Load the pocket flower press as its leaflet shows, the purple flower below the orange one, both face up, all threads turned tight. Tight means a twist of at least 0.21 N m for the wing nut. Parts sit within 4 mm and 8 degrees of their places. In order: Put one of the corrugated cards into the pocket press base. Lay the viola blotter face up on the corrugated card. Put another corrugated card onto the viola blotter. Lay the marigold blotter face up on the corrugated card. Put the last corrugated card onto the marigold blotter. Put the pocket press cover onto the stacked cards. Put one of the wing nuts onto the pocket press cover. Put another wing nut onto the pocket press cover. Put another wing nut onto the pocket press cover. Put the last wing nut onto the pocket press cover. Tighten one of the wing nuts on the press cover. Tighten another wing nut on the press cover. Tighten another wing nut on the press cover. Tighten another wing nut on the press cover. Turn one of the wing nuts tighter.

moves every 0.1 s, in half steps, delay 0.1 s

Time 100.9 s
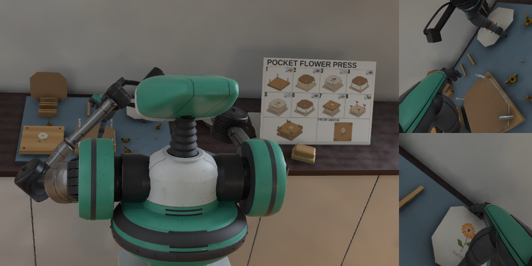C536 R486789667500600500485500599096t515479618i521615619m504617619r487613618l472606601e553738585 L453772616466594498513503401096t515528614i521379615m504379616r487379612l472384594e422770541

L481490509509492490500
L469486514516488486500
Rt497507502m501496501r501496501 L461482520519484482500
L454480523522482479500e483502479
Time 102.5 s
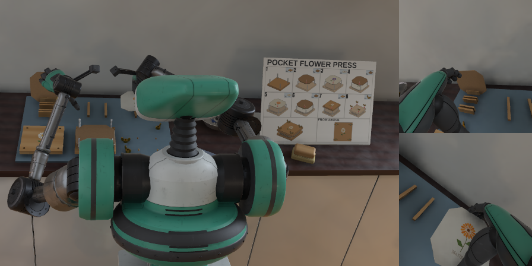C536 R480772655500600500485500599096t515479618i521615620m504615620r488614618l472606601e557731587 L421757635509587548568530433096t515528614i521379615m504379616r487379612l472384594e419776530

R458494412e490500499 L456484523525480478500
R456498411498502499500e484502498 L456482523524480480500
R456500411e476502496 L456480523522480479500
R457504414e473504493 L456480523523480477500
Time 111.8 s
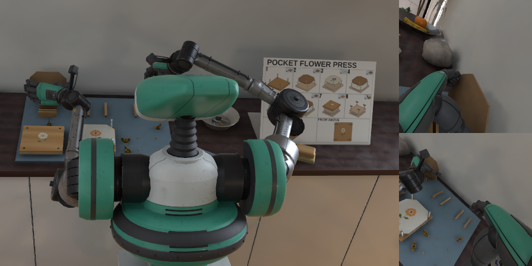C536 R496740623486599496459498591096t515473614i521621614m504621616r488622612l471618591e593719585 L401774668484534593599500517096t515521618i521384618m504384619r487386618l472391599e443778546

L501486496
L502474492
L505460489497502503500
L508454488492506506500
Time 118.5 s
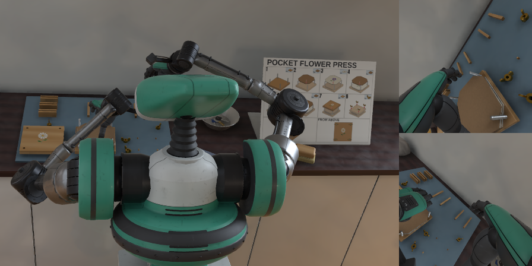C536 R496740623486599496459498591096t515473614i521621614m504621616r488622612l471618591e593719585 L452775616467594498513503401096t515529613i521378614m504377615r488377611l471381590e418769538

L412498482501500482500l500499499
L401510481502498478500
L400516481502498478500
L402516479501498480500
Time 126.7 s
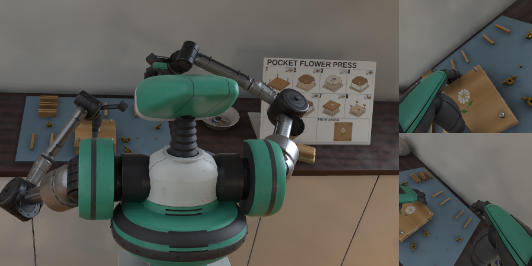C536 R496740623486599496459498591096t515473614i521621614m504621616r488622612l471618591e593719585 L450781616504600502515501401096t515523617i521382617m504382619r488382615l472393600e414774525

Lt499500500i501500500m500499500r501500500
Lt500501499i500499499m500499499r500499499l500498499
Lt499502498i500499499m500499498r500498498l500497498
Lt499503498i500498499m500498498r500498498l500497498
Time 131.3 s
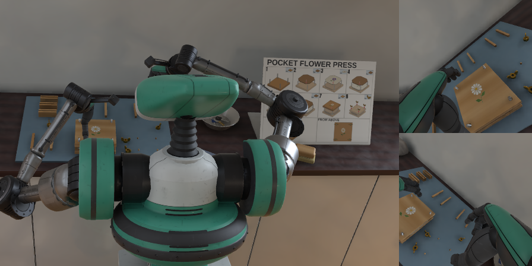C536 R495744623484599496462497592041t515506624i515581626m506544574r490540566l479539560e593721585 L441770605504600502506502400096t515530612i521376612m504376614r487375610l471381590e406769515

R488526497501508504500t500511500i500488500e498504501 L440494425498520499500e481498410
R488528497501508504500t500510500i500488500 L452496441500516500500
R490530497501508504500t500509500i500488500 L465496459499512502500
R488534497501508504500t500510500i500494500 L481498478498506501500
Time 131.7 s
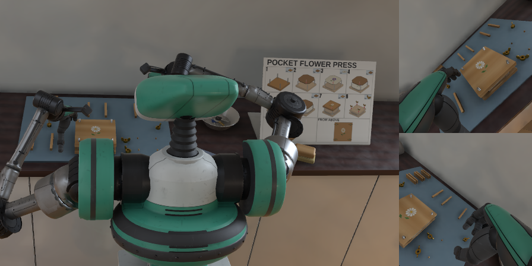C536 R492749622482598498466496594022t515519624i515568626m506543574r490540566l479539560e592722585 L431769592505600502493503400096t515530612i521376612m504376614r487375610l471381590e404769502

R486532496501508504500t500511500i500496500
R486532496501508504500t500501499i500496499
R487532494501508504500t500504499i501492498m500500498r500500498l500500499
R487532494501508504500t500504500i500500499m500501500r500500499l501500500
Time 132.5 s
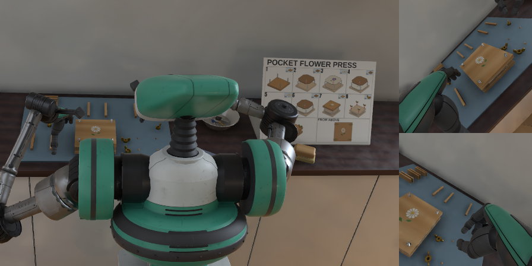C536 R486763621475597502479493597005t515532625i516560625m506544575r490540566l479539559e588730586 L428769590504600501490502400096t515530612i521376612m504376614r487375610l471381590e404770499

R489532495501508504500l501500500
R489528495501508504500l500500501
R488528497499508504500i500501500m500501500
R490524497501506502500r500500499
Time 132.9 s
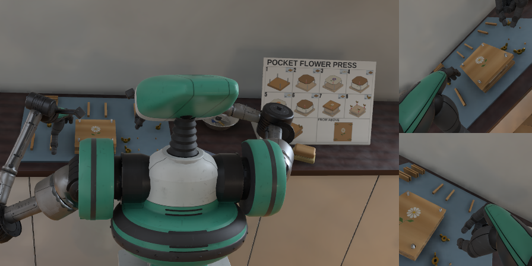C536 R483771620472596504486492599003t515533625i516560625m506543575r490540567l479539560e585734587 L428769590504600501490502400096t515530612i521376612m504376614r487375610l471381590e404770499

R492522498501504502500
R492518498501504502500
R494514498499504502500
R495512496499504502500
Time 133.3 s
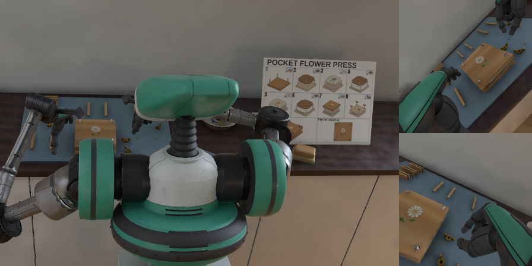C536 R481775620471595505489491599004t515533625i516560625m506544575r490540566l478539560e584737587 L428769590504600501490502400096t515530612i521376612m504376614r487375610l471381590e404770499

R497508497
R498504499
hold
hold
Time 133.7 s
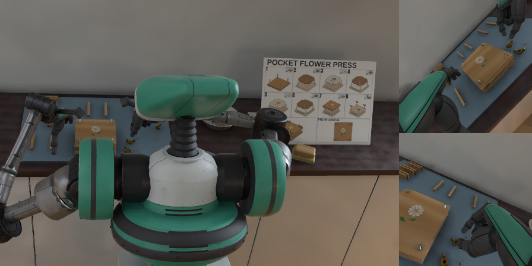C536 R481777620470595505491491599004t515533625i516560625m506544575r490540566l478539560e583737586 L428769590504600501490502400096t515530612i521376612m504376614r487375610l471381590e404770499

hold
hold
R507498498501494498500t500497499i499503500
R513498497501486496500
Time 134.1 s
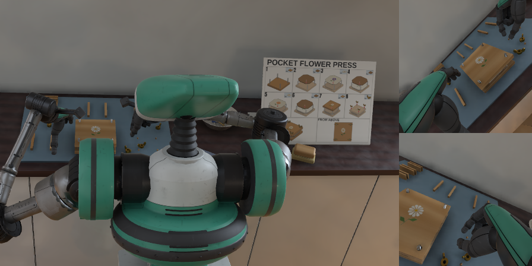C536 R480777620470595505491491599004t515533625i516560625m506544575r490540566l478539560e583737586 L428769590504600501490502400096t515530612i521376612m504376614r487375610l471381590e404770499

R519498497504478495500t500497500
R524498496504472493500
R527498493503466490500e541484493
R528498495503464490500e542482491
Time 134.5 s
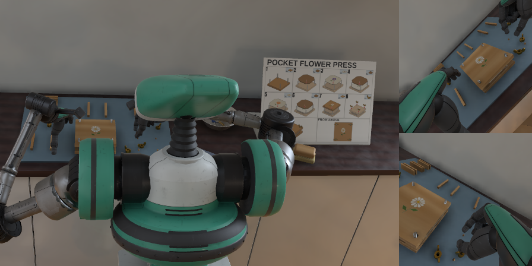C536 R485777619474597503472490596009t515530624i515562625m506544575r490540566l478539560e591735585 L428769590504600501490502400096t515530612i521376612m504376614r487375610l471381590e404770499

R528498495503466490500e540486490
R528498495502468492500e536488489
R522500496502474494500
R516498496501482496500
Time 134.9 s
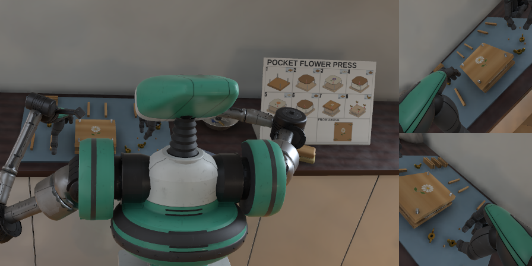C536 R491777618480598500451491587009t515530624i515562625m506544575r490540566l478539560e597733583 L428769590504600501490502400096t515530612i521376612m504376614r487375610l471381590e404770499

R507498498501490498500
hold
hold
hold
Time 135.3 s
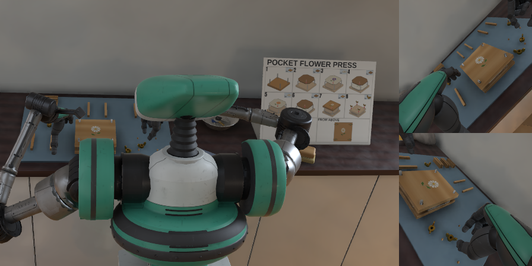C536 R493777617482598499443491582009t515530624i515562625m506544575r490540566l478539560e600733583 L428769590504600501490502400096t515530612i521376612m504376614r487375610l471381590e404770499

Li500501500
Lt500499501i499503502m500507502r500502501
Lt501494505i497508506m500537503r500524507l500507506
Lt501488508i496514509m501567484r501564497l503537516
Lt498484509i496515509m502564465r502574470l506570499
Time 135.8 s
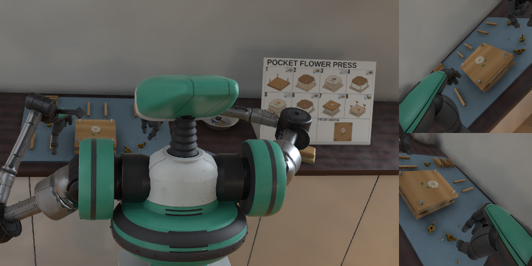C536 R493777617482598499444491582009t515530624i515562625m506544575r490540566l478539560e600733583 L428769590504600501490502400096t515524617i518384618m504419614r487408616l472394601e404770499

Lt501488506m502538462r502552454l507568465
Lt501494503m501513477r502520466l505536454
Lt501498501r501504486
Lm500501496l500500494
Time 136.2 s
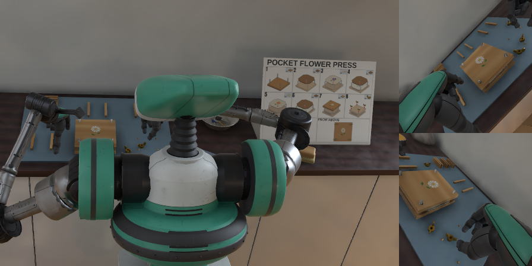C536 R493777617482598499444491582009t515530624i515562625m506544575r490540566l478539560e600733583 L428769590504600501490502400072t516513623i516394624m506456577r490460572l479461564e404770499

R500502500 Lr500500498l501500498
R500516500501498498500 Lr500500498
R499528502 Lr500500498
R498530501500498500500 Lr500500498l500500499
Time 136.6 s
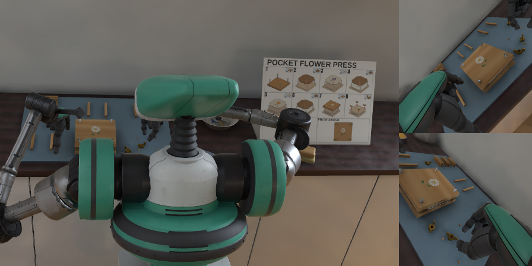C536 R493779618483599499443491582009t515530624i515562625m506544575r490540566l478539560e600733583 L428769590504600501490502400072t515513623i516394624m506456574r490460569l479461560e404770499

R496528501 Lr500500498
R496524501500498500500 Lr500500498
R496522499
R499514498
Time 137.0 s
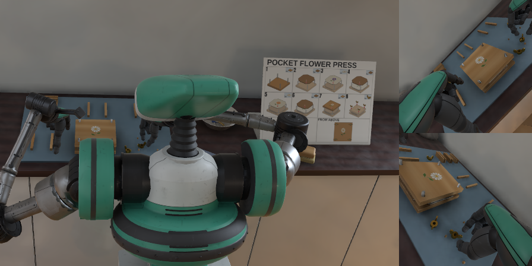C536 R492785618483599498442492581009t515530624i515562625m506544575r490540566l478539560e599736582 L428769590504600501490502400072t515513623i516394624m506456574r490460567l479461560e404770499

hold
hold
R500498500t500504500i500499500
Rt500506500i500496500
hold
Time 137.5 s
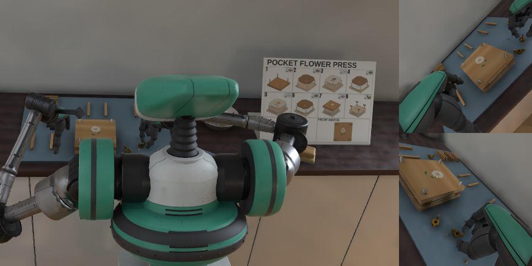C536 R492786618483599498442491581006t515532624i515562625m506544575r490540566l478539560e599737582 L428769590504600501490502400072t515513623i516394624m506456574r490460567l479461560e404770499

Rt500505500i500496500
Rt500505500i501496500
Rt500505500i501496500
Rt500505500i501496500
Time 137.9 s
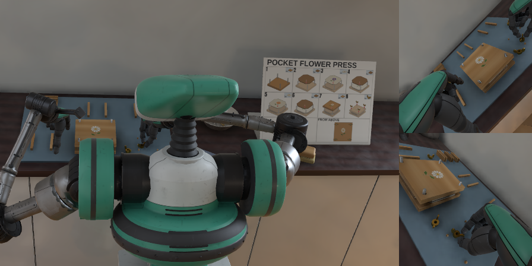C536 R492786618483599498442491581000t515538625i516557625m506544575r490540566l478539560e599737582 L428769590504600501490502400072t515513623i516394624m506456574r490460567l479461560e404770499

Rt500504500i500496500
Rt500504498i500497498l500500499
Rt501510496i501491496m500500497r500501498l501500497
Rt502516494i503486494r500500497
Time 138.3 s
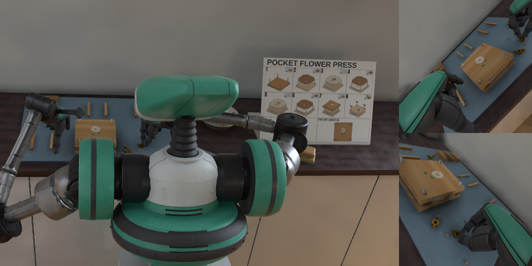C536 R492786618483599498442491581000t515540625i516555626m506544575r490540566l478539560e599737582 L428769590504600501490502400072t515513623i516394624m506456574r490460567l479461560e404770499

Rt502515494m500500497r500500497l501501497
Ri502486494m500500497r500500497l501500497
Rm500500497r500500497l500500498
Rm500500497r500500497l500500498
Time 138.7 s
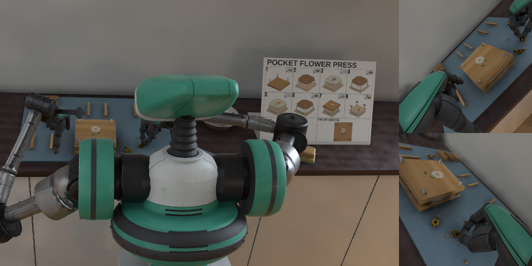C536 R492786618483599498442491581000t515542624i516555625m506544570r490540562l479540555e599737582 L428769590504600501490502400072t515513623i516394624m506456574r490460567l479461560e404770499

Rm500500497r500500497l500500498
hold
R500496500m500500497r500501498l500501498 Lt500497501i500502501
R500482500 Lt500492502i500508502
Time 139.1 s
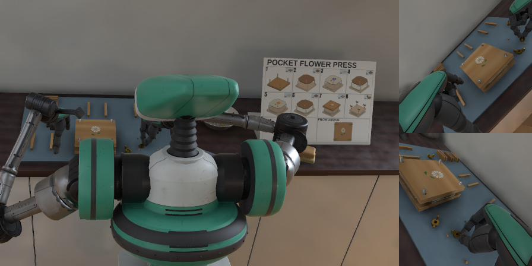C536 R492786618483599498442492581000t515542624i516554625m506544566r490540558l479540553e599737582 L428769590504600501490502400071t515512623i516395624m506456574r490460567l479461560e404770499

R496466499499498502500m500500497r500501498 Lt500488501i500511501
R479458492496492505500e492478506 Lt499489500i499512500
R461458485492486508500m500501498r499501499l500501499 Lt499490500i499511500
R445458481486482513500 Lt500489500i500513500
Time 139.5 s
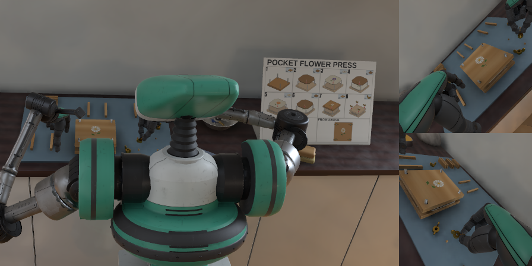C536 R489779617481598496439491579000t515542624i516554625m506545564r490541557l478541552e598734583 L428769590504600501490502400051t515499624i515409625m506456574r490460567l479461560e404770499

R436460476486478515500 Lt500488500i500513500
R434464476485476517500r500502499 Lt500489500i500512500
R437466479486478515500 Lt500490500i500512500
R450472484489484511500 Lt500491500i500512500
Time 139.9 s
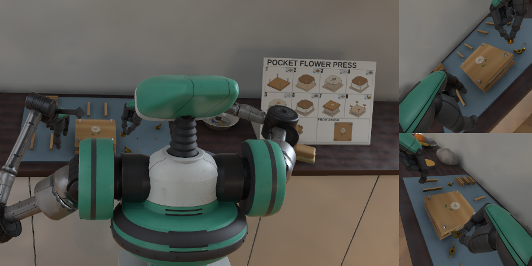C536 R475771611472594481428492569000t515542624i516554625m506546563r490543556l478542551e590734586 L428769590504600501490502400030t515485625i515424625m506457574r490460567l479461560e404770499

R466480489494488509500 Lt500491500i500511500
R483490493496494505500 Lt500490500i500506500
Lt500499499i500503499
R500500500499500502500 Lt501492498i502510497m500500499r500500498l500500499
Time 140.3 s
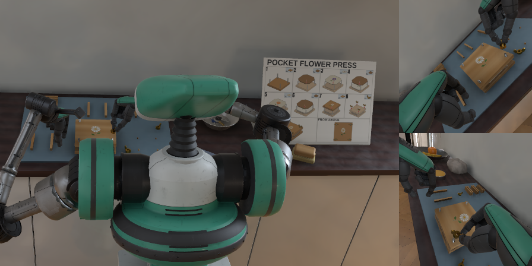C536 R468767609470592475423492563000t515542624i516554625m506546563r490543556l478542551e585735587 L428769590504600501490502400012t515474625i515436626m506457574r490460567l479461560e404770499

Re504494501 Lt500496500i500501500m500500501r500500499l500499500
Lt500497501i499498501m500500501l500500501
R502498499 Lt500501500i499498501l500500501
Lt501492498i501508498m500500498r500500498l500500498
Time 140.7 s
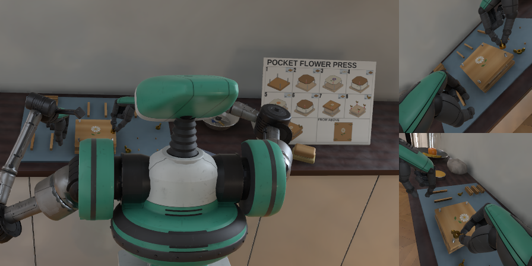C536 R468768609469592475423492563000t515542624i516554625m506546563r490543556l478542551e585734587 L428769590504600501490502400008t515470624i515438625m506457575r490460566l479461560e404770499

R500500500 Lt500499500i500499500m500500499r500500501l501500500
R498508499497500497500 Lr500500501
R498516501493498494500 Lm500500501l500500501
R499518502491498494500
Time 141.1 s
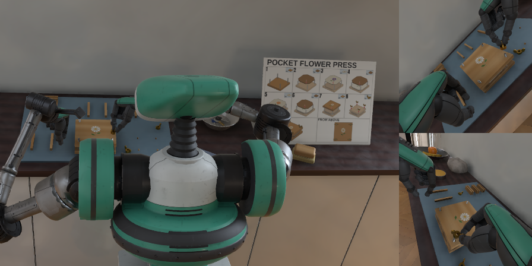C536 R468769609470592473423494563000t515542624i516554625m506546563r490543556l478542551e585734587 L428769590504600501490502400006t515469624i516439625m506457574r490460566l479461560e404770499

R500516500491498494500
R499512502495498496500
R500508500
R500504500
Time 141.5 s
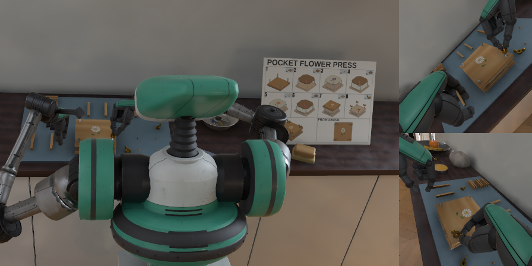C536 R468772609474591468422500562000t515542624i516554625m506546563r490543556l478542551e582736587 L428769590504600501490502400007t515469624i516438625m506457574r490460566l478461560e404770499

R500504500
R499504498
hold
R497500495
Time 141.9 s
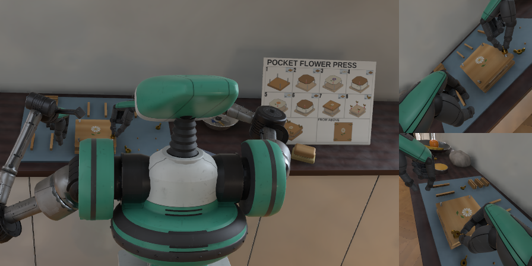C536 R468773609474591468422499562000t515542624i516554625m506546563r490543556l478542551e582736587 L428769590504600501490502400007t515469624i516438625m506457574r490460566l478461560e404770499

R497500495502500499500
R497498495512500493500
R498496493523500485500t504514495
R496496493528500483500
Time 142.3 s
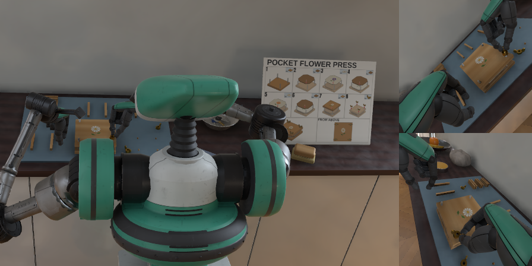C536 R468773608479595476422498562000t515542624i516554625m506546563r490543556l478542551e581733588 L428769590504600501490502400007t515469624i516438625m506457574r490460566l478461560e404770499

R496498493527500485500
R499500496517500490500
hold
hold
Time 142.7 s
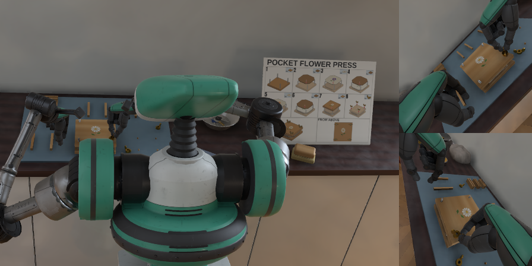C536 R467773608486598489422496562000t515542624i516554625m506546563r490543556l478542551e578730588 L428769590504600501490502400007t515469624i516438625m506457574r490460566l478461560e404770499

R500498500
Rt502511496i502490496
Rt501504499i501497499
Rt500499500i500501500
Rt500499500
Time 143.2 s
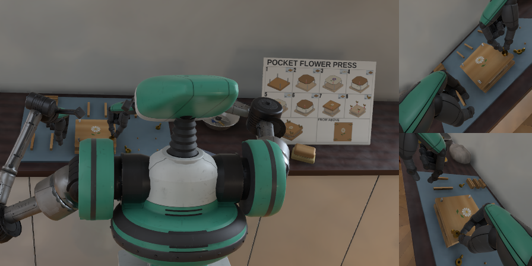C536 R467773608486598488422496562000t515541624i517555625m506545563r490543556l478542551e578730588 L428769590504600501490502400007t515469624i516438625m506457574r490460566l478461560e404770499

Rt500498500i499501500
Rt500498500i499502500
Rt500493500i499505500m500500502r500499501l500499501
Ri499505500m500501504r500499502
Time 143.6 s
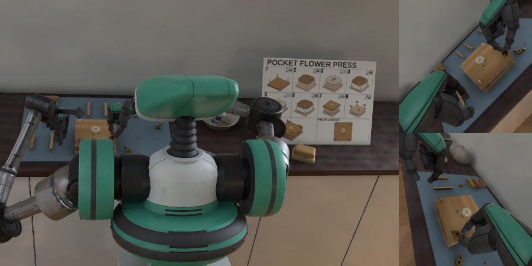C536 R467773608486598488422496562000t515539624i516557625m506545563r490543556l478542551e578730588 L428769590504600501490502400007t515469624i516438625m506457574r490460566l478461560e404770499

Rm500499505r500498506l501498505
Rm500498507r500499504l501499504
Rm500498505r500499507l501498503
Rm500499504r500499505l501499503
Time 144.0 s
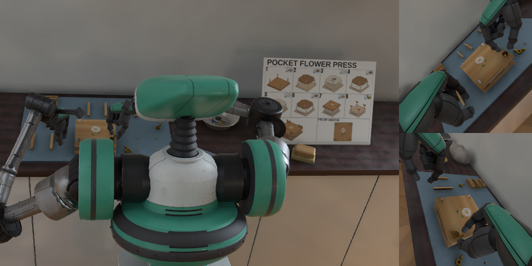C536 R467773608486598488422496562006t515533624i515562625m507544569r490541561l478540555e578730588 L428769590504600501490502400007t515469624i516438625m506457574r490460566l478461560e404770499

Rr500499503
Rm500500502r500500502
Rr500500501l500500501
hold
Rm500500501l500501501
R501500498
R499502498
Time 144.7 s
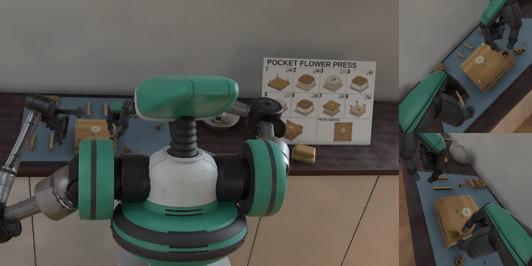C536 R467773608486598488422496562005t515532624i515562625m507543574r490540566l479539559e578730588 L428769590504600501490502400007t515469624i516438625m506457574r490460566l478461560e404770499

hold
hold
hold
R502480501 L496500507502508501500
R509464506502500499500t500498500i500501500e504476499 L491504516505514504500
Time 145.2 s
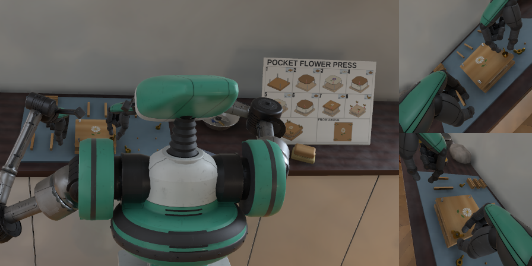C536 R467773608486598488422496562005t515532624i515562625m507543574r490540566l479539559e578730588 L428769590504600501490502400007t515469624i516438625m506457574r490460566l478461560e404770499

R528474526510498494500 L486506527507522506500
R549494549517496490500 L484508535508530508500
R564514563522494487500 L483510539510534509500
R570520571526492487500 L483510541512534509500
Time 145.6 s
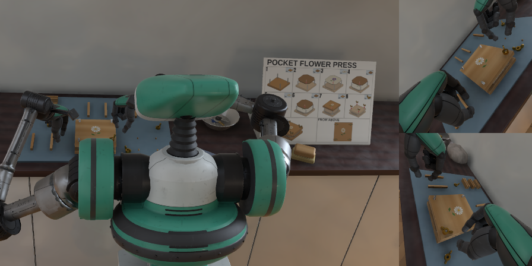C536 R473769613490599495421495561007t515531624i515562625m507543574r490540566l479539559e582726588 L425770595501600505474505403007t515469624i516438625m506457574r490460566l478461560e403768501

R570522571526492487500e541496493 L481508540512534509500
R570522571526494487500e539494492 L481508540512534509500
R570522571526494487500 L480508542512534509500
R565522565525494486500 L478510542512536509500
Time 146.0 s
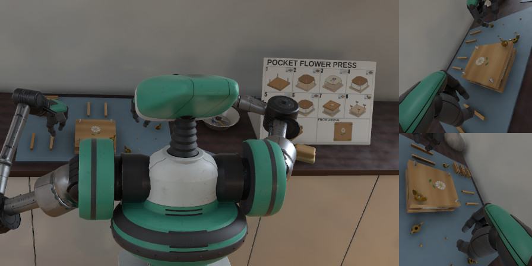C536 R490774632501599517416492554008t515531624i515562625m507543574r490540566l479539559e593726585 L421773606495599515447510416007t515469624i516438625m506457574r490460566l478461560e402767508

R552518552520496489500 L479510540512536509500
R538514535514496494500 L481510540510534509500
R520506518507498496500 L481508540510534509500
L479508540512534509500
